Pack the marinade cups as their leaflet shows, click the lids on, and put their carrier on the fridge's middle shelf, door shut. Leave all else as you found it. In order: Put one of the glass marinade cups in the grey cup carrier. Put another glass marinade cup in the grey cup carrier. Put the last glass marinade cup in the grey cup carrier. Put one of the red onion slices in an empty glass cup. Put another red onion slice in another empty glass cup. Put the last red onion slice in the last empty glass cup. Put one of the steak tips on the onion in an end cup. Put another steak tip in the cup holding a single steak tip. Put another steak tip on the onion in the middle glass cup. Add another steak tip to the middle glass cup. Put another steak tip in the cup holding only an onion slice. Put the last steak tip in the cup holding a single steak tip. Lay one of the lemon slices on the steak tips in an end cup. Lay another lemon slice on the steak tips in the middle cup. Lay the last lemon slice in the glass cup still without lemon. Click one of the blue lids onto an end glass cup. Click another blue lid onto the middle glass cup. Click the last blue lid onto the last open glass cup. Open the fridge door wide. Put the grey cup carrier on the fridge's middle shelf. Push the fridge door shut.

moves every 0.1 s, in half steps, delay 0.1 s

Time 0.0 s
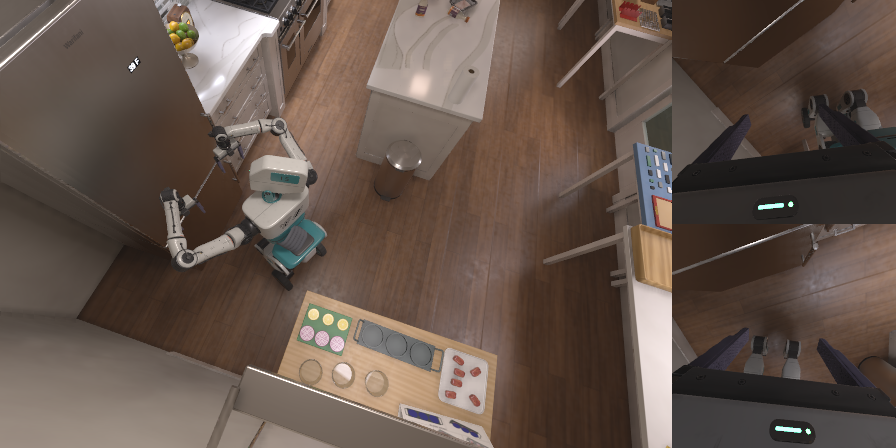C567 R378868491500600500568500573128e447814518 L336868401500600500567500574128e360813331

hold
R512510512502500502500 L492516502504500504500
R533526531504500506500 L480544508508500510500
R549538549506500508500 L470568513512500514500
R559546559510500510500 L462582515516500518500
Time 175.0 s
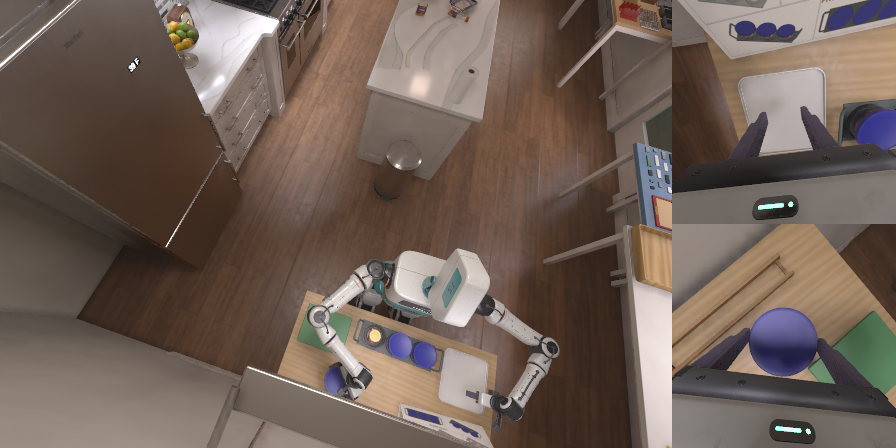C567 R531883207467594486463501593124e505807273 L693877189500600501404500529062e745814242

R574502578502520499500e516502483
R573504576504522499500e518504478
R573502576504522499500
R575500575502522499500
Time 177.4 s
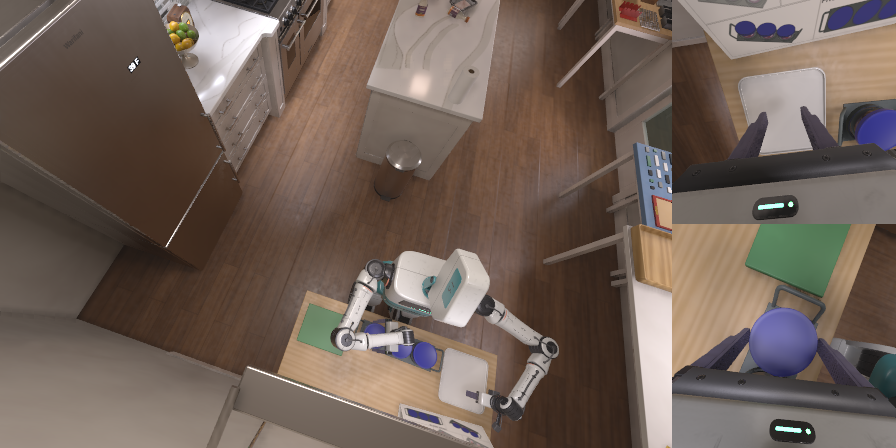C567 R580893255466594503509500600124e530810252 L693877189500600500404500529062e745814242

R500522500
R500522500
hold
hold
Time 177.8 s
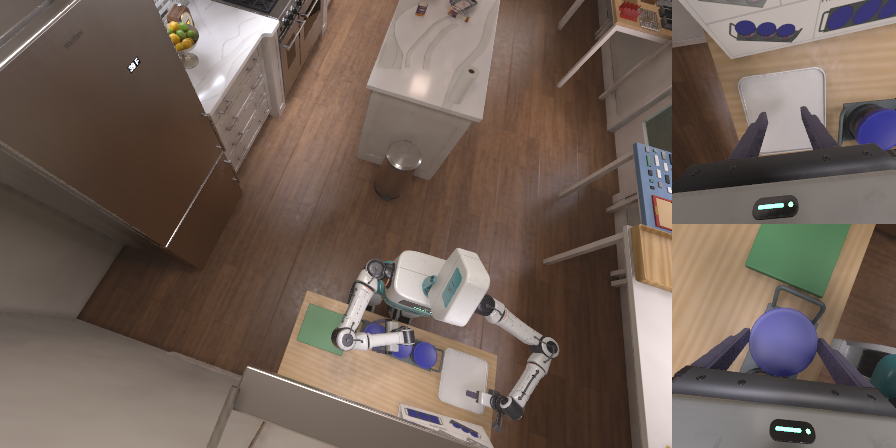C567 R580893256465593503509500600124e531810252 L694877189500600500404500529062e745814242

hold
R500512500
R500502500499500498510
R500500500
hold
R500500500
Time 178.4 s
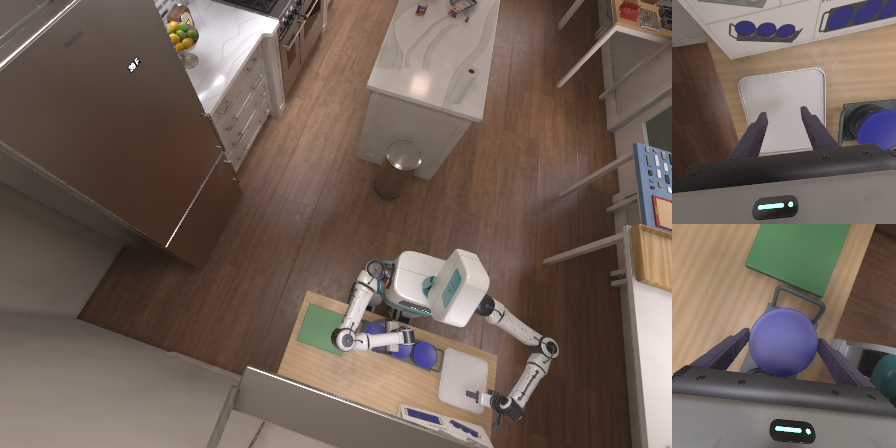C567 R580893255465594503509500600128e531810252 L693877188500600501404500529062e745814242

hold
hold
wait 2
R500472500 L499500498490500503478
R495442497500498500460 L499500498479500506500
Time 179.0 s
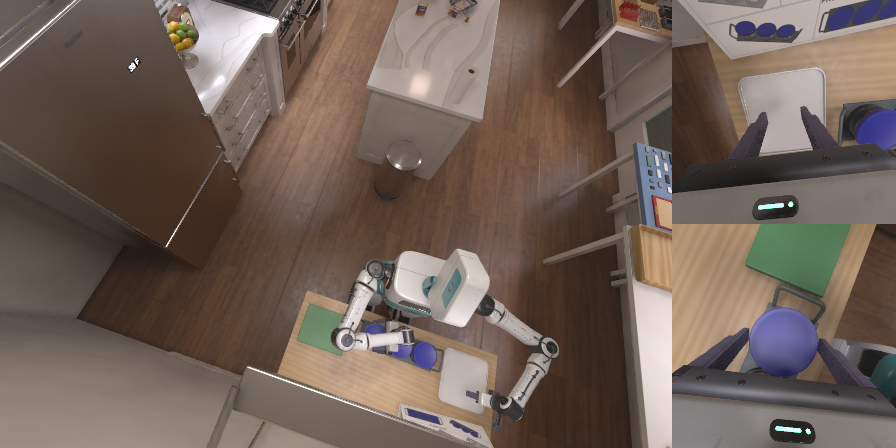C567 R580893255465594503509500600128e531810252 L693877188500600500404500529062e745814242

R481430493500490500460 L499498498473500508500
R463432488501482502460 L499496496469500509500
R449450482501476504460 L498496494468500512500
R437472479500470506460 L499496496468500512500
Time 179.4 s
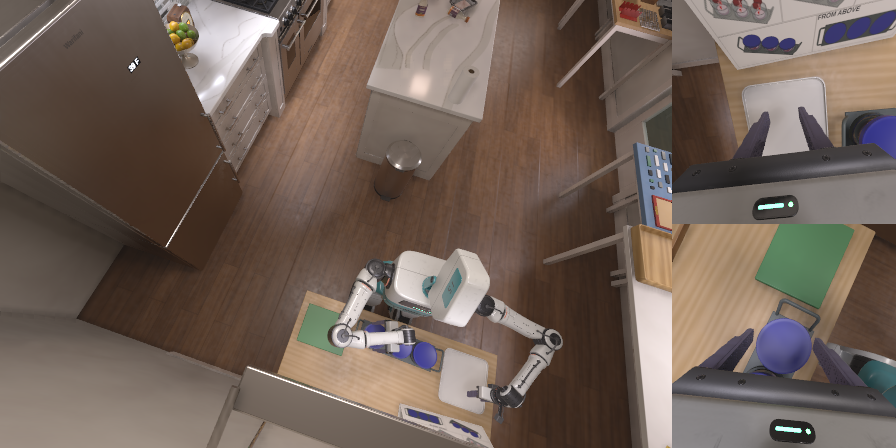C567 R576880254465594500501501600100e525801255 L693877188495598481404501529043e751812252

R432488477498466507460 L499496496467500510500
R429496473498466507479 L499494496469500509500
R430498475499466504500 L498494499473500508500
R428500478499466504500 L498496499480500508500
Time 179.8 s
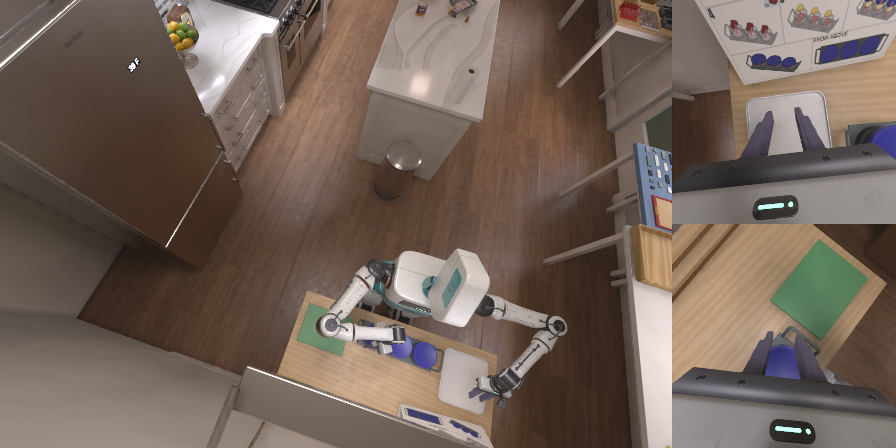C567 R561876249463592490477501597040e513798265 L693876187488590458404500529040e756807265

R429500480498466507500 L499498498489500505500
R430500484498464507500e446492577
R431498486497464505500
R432498489497466505500
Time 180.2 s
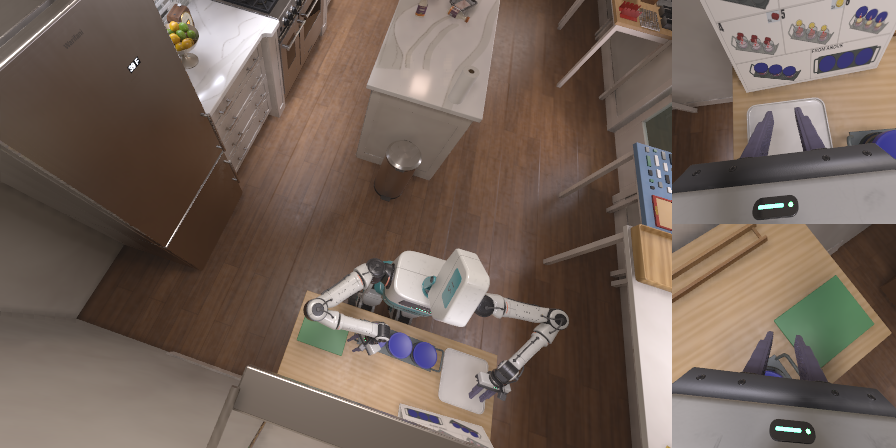C567 R546876244463591480452500588040e501797281 L693875186484585450404500529040e758805270

R431500494495466506500
R430500496495464506500
R430498498497464503500
R432498502497466503500
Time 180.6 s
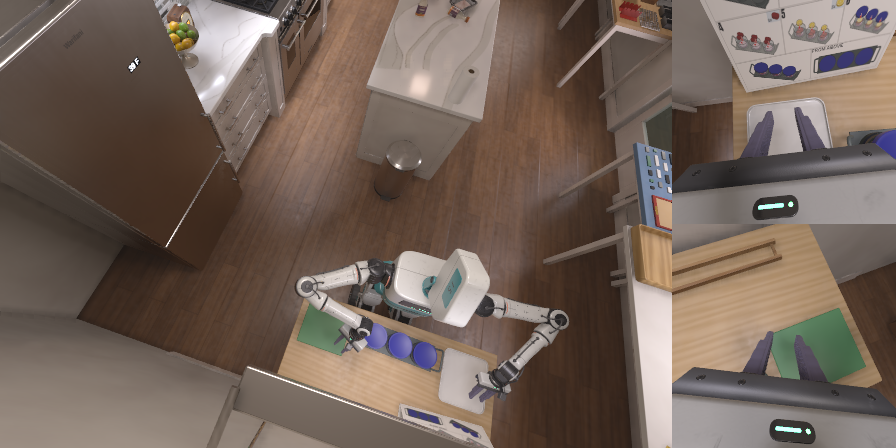C567 R530875243468589468430501572040e491800305 L693875186484585450404500529040e758804270

R430500504495466506500
R430500504495466506500
R430498504495466504500
R433498506495466504500
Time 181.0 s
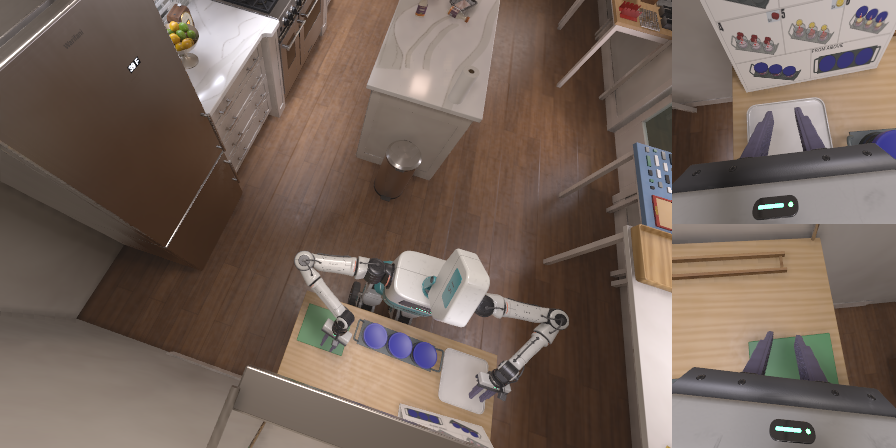C567 R515875243475587458414501551040e490808334 L693875187484585450404500529040e758804270

R442498507497470503500
R456500505497476503500
R475500501 L500500500
R492500500501496502500
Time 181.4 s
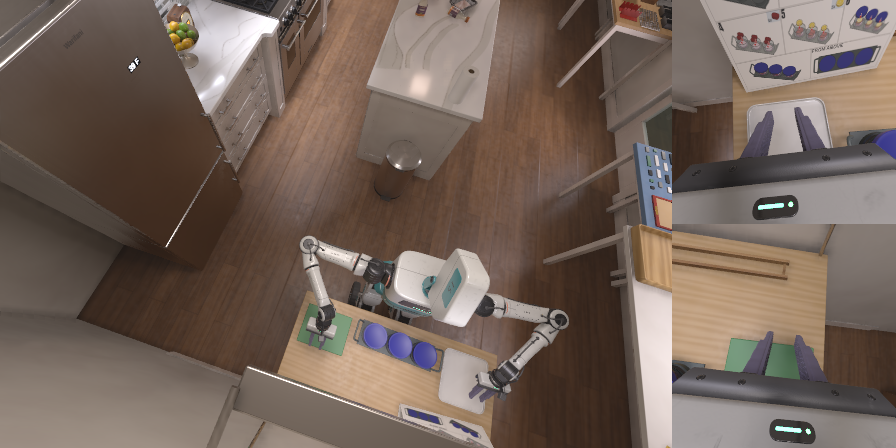C567 R502875244485585450405501531040e495813351 L693875186484585450404500529040e757804270

hold
hold
E500497
E500481
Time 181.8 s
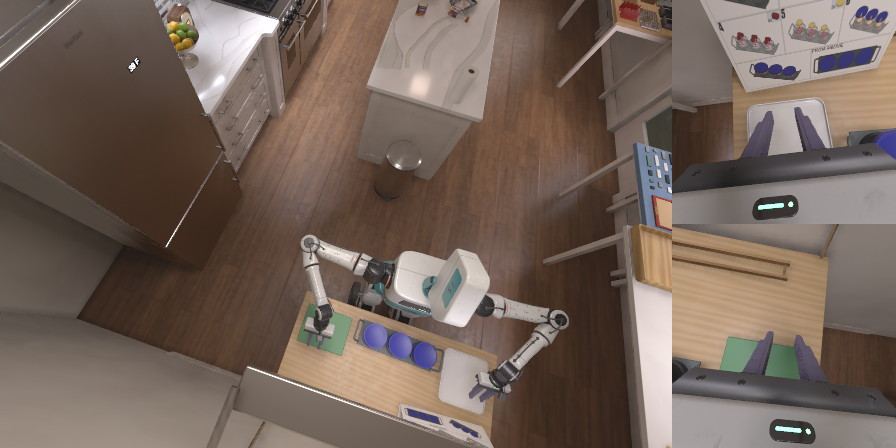C567 R501875244485585450404500529040e495814351 L693875187485585450404500529040e757804270

E500453
E500426
E500414
E500424
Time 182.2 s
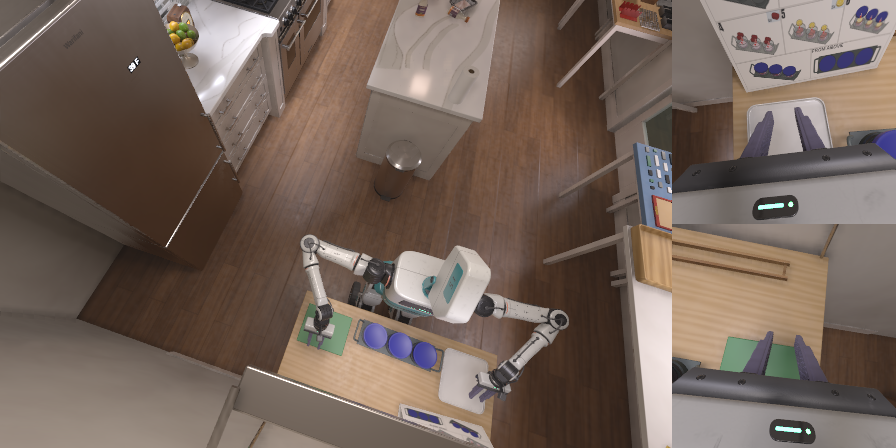C567 R501875244485585450404500529040e495813351 L693875187485585450404500529040e757804270

E500451
hold
hold
hold
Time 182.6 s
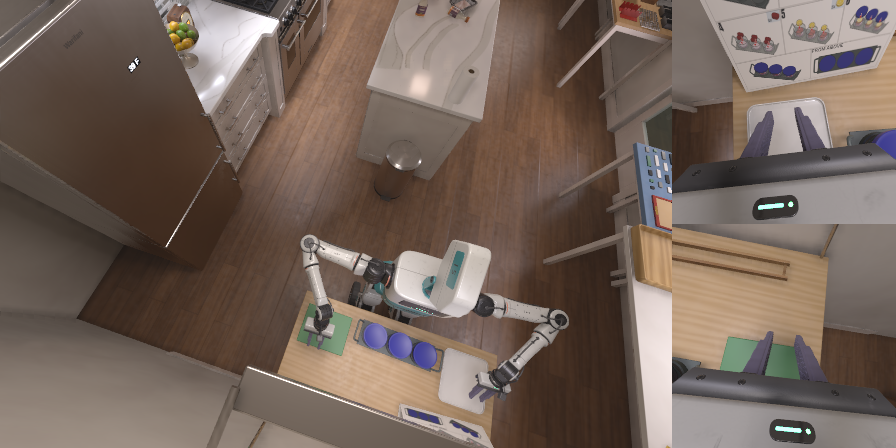C567 R501875245485585450404500529040e495813351 L693875187485585450404500529040e757804270

hold
hold
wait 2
B498500496
B496500490
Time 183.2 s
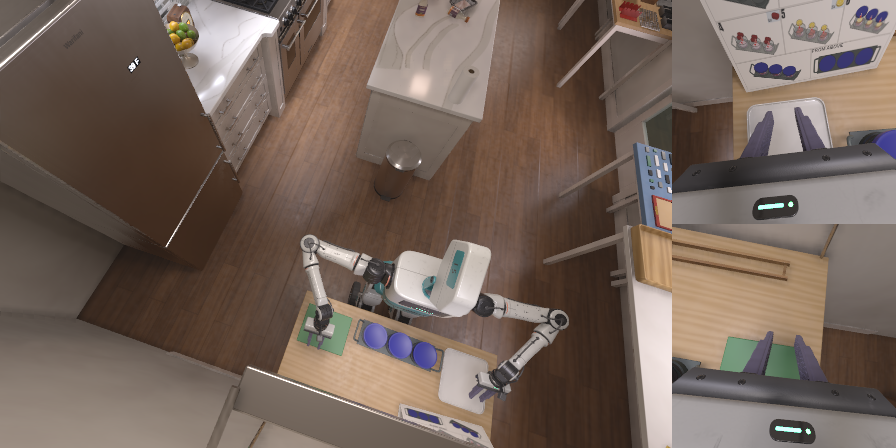C567 R501875245485585450404500529040e495813351 L693875186485585450404500529040e757804270

B493500483
B489500476
R499500503 L498500501 B486500470
B484501464
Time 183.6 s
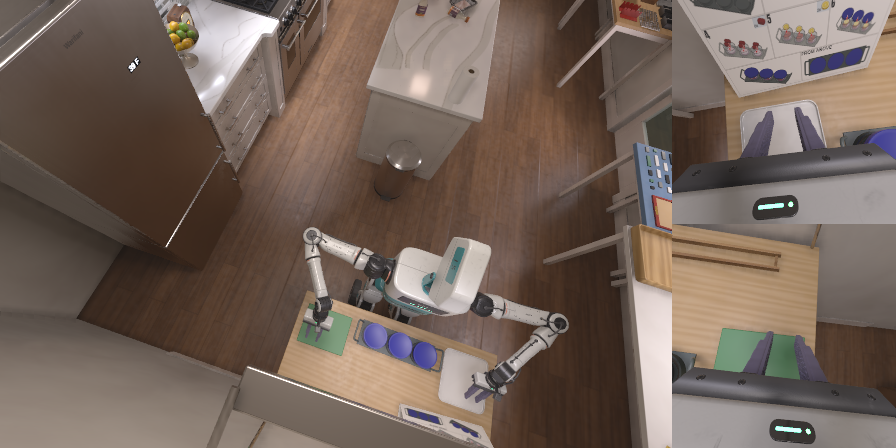C567 R498875256482586452406500535040e498813360 L686875186482585451406500535040e756804267

B482501458
B479501452
R501500502 B476501446
L500498500 B474501441
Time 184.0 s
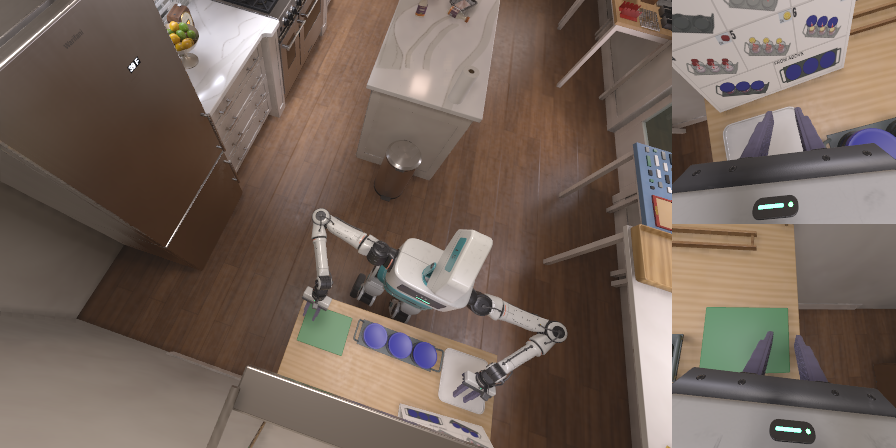C567 R495875282475586454412500547040e507814384 L671875188475585454412500547040e752805258

B473502437
R500500500 L499500498500502500500 B471502433
B469502429
B467502426
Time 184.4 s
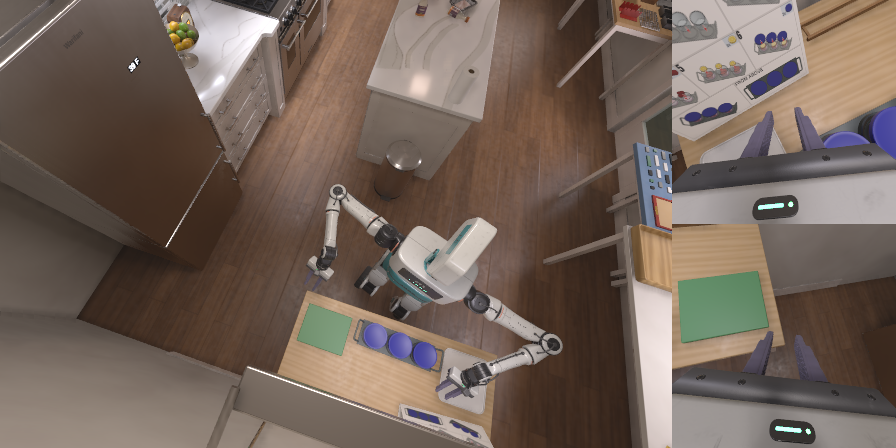C567 R495875321467585460423500564040e528814417 L649875193466585460423500564040e743805247

B466502423
L500500500 B465503420
B465503419
B464503418
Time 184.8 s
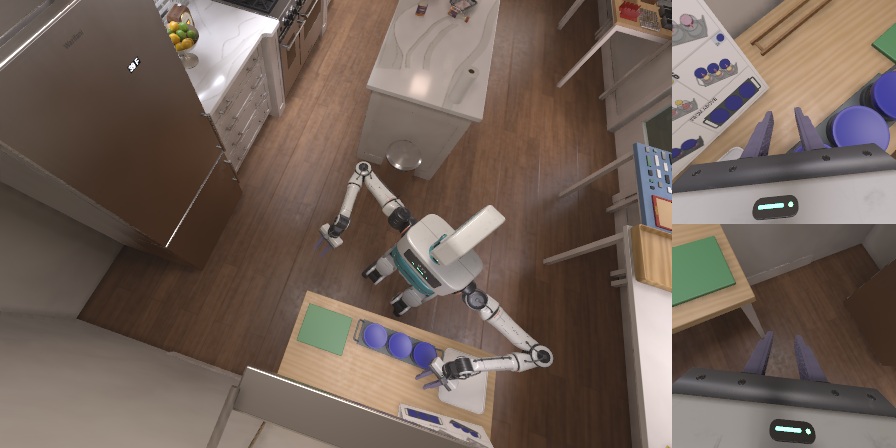C567 R507875366458585469440500580040e560814452 L625875205458585469441500581040e729805235

B464503417
B464503416
B464503417
R500500500 B464502418
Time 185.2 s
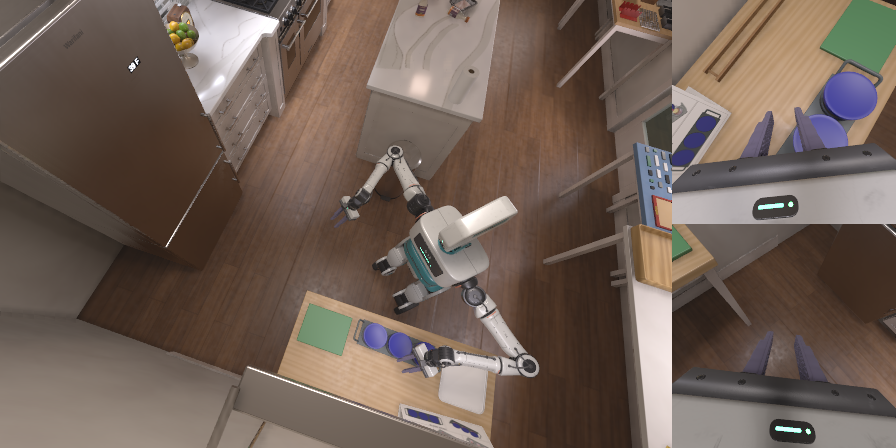C567 R530875410452585481463500593040e604814479 L604875224451585481463500593040e712805226

B464502419
B465502421
B467503424
B469503427
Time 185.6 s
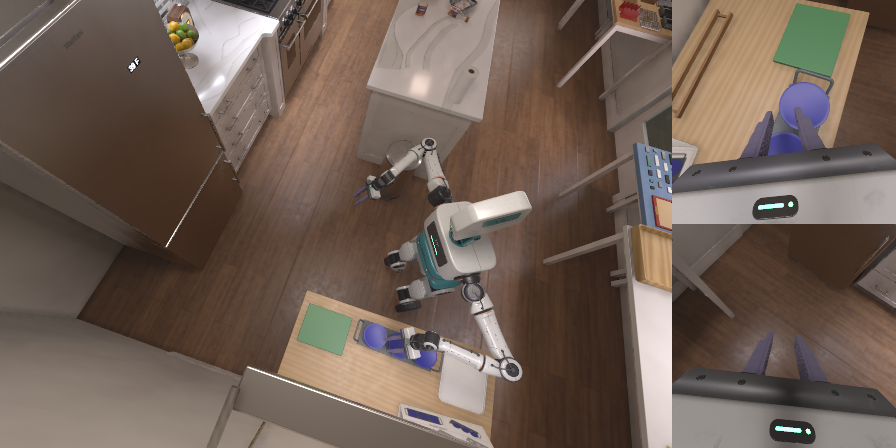C567 R562875445448585493486500599040e651814494 L589875247448585494487500599040e694805223

B470502431
B471501435
B473501439
B476501443
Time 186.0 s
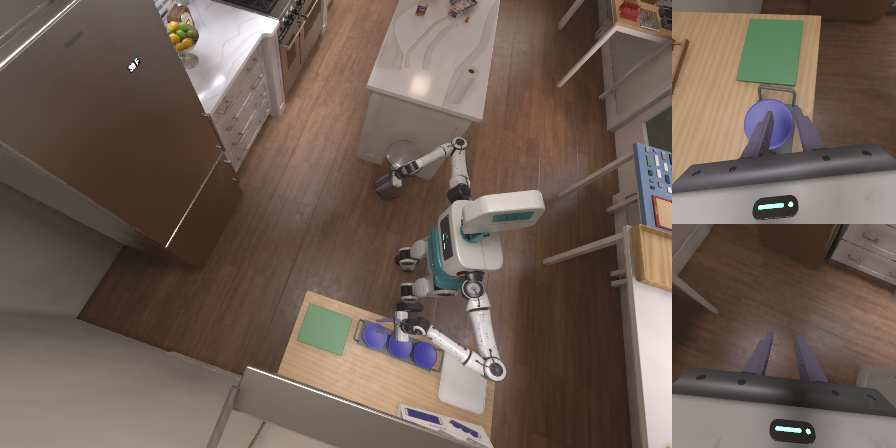C567 R596875468448585504507500600040e694814497 L580875268448585504508500600040e678805223

B478501449
R498500498 B480501455
L502500498 B482501460
B485501466
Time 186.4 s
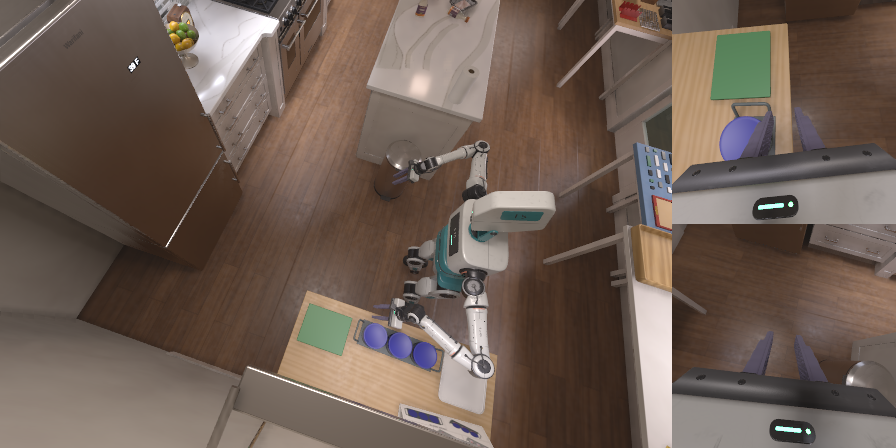C567 R622875480449585512522500597040e726814494 L577875285449585512523500597040e666805226

B488500473
R498500501 B491500480
L500500500 B494500486
R498500499 B497500492
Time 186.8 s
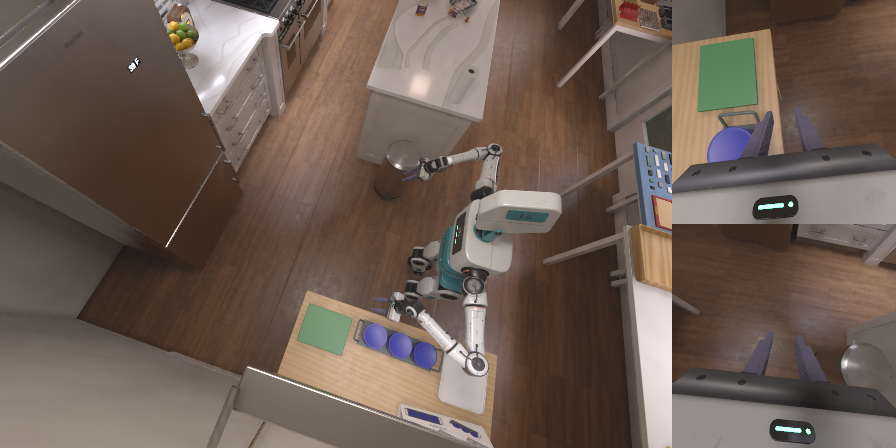C567 R637875484450585516530500595040e743814490 L577875293450585516530500595040e660805228

L499500498
hold
hold
hold
